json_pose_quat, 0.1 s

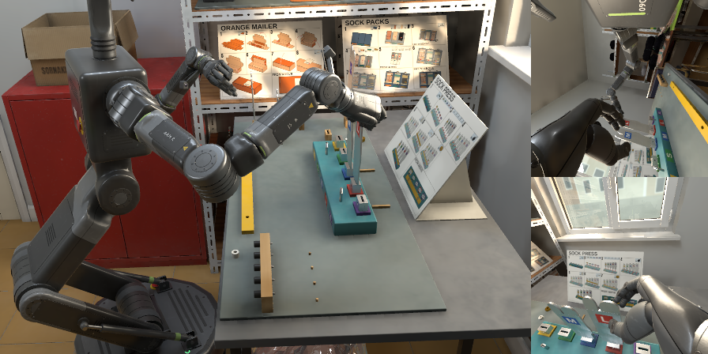R 544 -454 283, 35 56 -75, 86 -51 2, 28, tips 15 25 124, 23 69 125, 7 68 125, -10 40 64, -21 38 57. L 389 27 235, 46 -71 -53, 48 70 -53, 28, tips 15 -25 124, 24 -68 125, 7 -68 125, -10 -41 66, -22 -39 59. Base. Camera -199 -1465 807, 37 79 -48, 90 -44 -4
{"right": {"position": [0.544, -0.454, 0.283], "rotation": [0.164, -0.812, -0.467, -0.311], "gripper": 0.028, "thumb": [0.015, 0.025, 0.124], "index": [0.023, 0.069, 0.125], "middle": [0.007, 0.068, 0.125], "ring": [-0.010, 0.040, 0.064], "little": [-0.021, 0.038, 0.057]}, "left": {"position": [0.389, 0.027, 0.235], "rotation": [0.326, 0.139, 0.862, -0.361], "gripper": 0.028, "thumb": [0.015, -0.025, 0.124], "index": [0.024, -0.068, 0.125], "middle": [0.007, -0.068, 0.125], "ring": [-0.010, -0.041, 0.066], "little": [-0.022, -0.039, 0.059]}, "base": [0.000, 0.000, 0.000]}

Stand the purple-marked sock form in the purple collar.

{"right": {"position": [0.526, -0.471, 0.315], "rotation": [0.161, -0.807, -0.480, -0.303], "thumb": [0.015, 0.026, 0.124], "middle": [0.007, 0.069, 0.125], "ring": [-0.010, 0.040, 0.065], "little": [-0.020, 0.038, 0.059]}, "left": {"position": [0.389, 0.026, 0.234], "index": [0.024, -0.067, 0.125], "middle": [0.006, -0.068, 0.125], "little": [-0.021, -0.039, 0.059]}}
